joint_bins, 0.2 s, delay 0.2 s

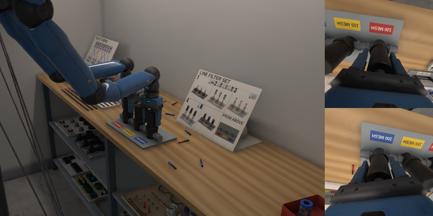R joints -12 26 72 0 -97 -8, 580 -110 91, 0 0 -100, -35 94 0, 60. L joints -12 26 71 0 -97 8, 581 109 92, 0 0 -100, 7 100 0, 60. Torso joints 818. Base. Camera -237 -1327 711, 55 76 -35, 81 -58 0

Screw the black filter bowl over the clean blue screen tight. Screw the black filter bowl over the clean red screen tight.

128 127 129 127 128 36 163 128 129 127 129 128 218 163 128 128 128 128
